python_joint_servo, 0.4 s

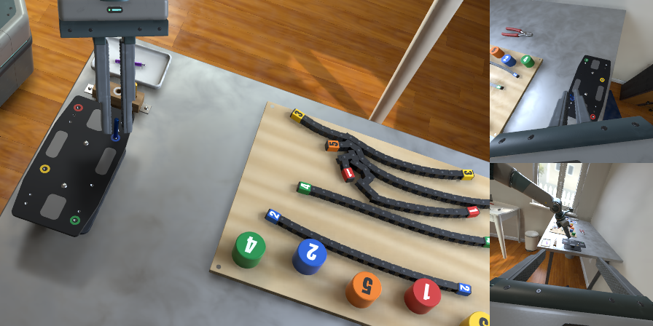R joints 26 22 -16 135 -133 73 -4, 596 -64 243, 65 70 -30, 75 -65 12, 128. L joints 91 31 -111 61 -97 41 31, 902 297 84, 57 -7 -82, -13 -99 0, 15. Torso joints 689. Camera 1411 152 839, -45 32 -83, 31 93 19
right.servo_j([0.452, 0.386, -0.281, 2.357, -2.327, 1.265, -0.078])
right.gripper.move(0.128)
left.servo_j([1.580, 0.549, -1.935, 1.064, -1.701, 0.707, 0.541])
left.gripper.move(0.015)
torso.move(0.689)

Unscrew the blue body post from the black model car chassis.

left.servo_j([1.476, 0.572, -1.717, 0.893, -1.350, 0.764, -0.273])
